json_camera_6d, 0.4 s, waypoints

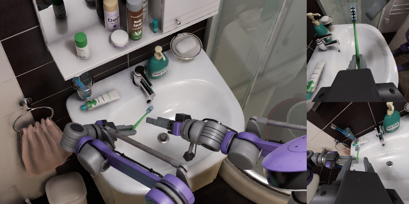R 6 58 1618, -68 -16 71, 72 0 69, 36. L -74 94 1694, 69 -5 72, 48 78 -40, 9. Camera 2480, 2 -47 -88
{"right": {"position": [0.006, 0.058, 1.618], "rotation": [0.113, -0.986, -0.119, 0.723, 0.000, 0.691], "gripper": 0.036}, "left": {"position": [-0.074, 0.094, 1.694], "rotation": [0.542, -0.623, -0.564, 0.478, 0.780, -0.403], "gripper": 0.009}}

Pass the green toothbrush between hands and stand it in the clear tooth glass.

{"right": {"position": [-0.033, 0.048, 1.656], "rotation": [0.116, -0.987, -0.111, 0.720, 0.007, 0.694], "gripper": 0.036}, "left": {"position": [-0.074, 0.094, 1.694], "rotation": [0.540, -0.624, -0.564, 0.480, 0.779, -0.403], "gripper": 0.000}}
